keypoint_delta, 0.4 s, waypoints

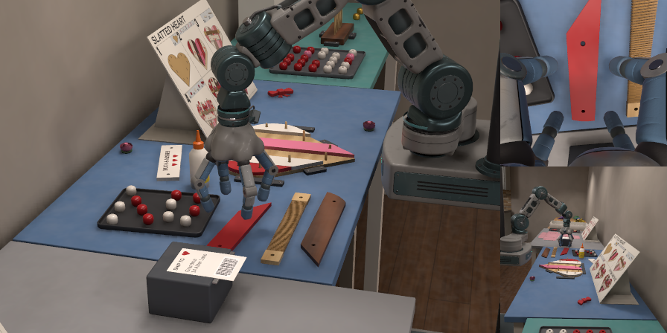R -37 710 1416, 0 100 0, 37 0 -93, 90, tips 0 -55 158, 54 0 157, 0 54 158, -54 0 157. Base. Camera 783, -1 41 91, 100 1 0

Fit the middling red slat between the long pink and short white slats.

R500540502498501505501501497t500500500i501500500m500500500r499500500 B500500500
